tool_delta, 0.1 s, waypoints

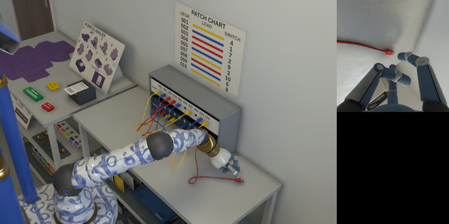R 288 1246 1248, 64 76 -6, 76 -65 -7, 31, tips 0 28 102, 18 11 146, -18 10 146. Base. Camera 1291, 0 59 80, 100 0 0

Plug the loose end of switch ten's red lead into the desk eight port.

R500494506500500500499t500500500i500500500m500500500 B500500500
